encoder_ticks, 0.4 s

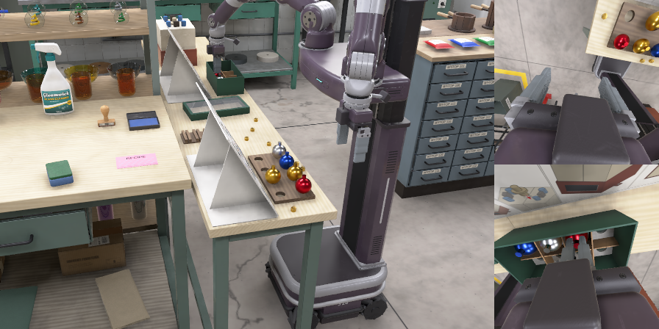R joints 57 63 20 52 0 45 -57, 343 -628 69, 0 -1 -100, 0 -100 1, 11. L joints 60 16 25 104 0 36 -60, 239 498 226, 0 0 -100, 0 -100 0, 94. Torso joints 795. Base. Camera 835 1567 841, -25 -84 -49, -96 27 2
2699,2762,2271,2639,2047,2563,1400,11,2732,2225,2332,3230,2048,2453,1364,94,795,0,0,2048

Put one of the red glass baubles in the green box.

2699,2764,2271,2638,2046,2563,1400,22,2732,2225,2332,3231,2048,2454,1364,94,795,0,0,2048
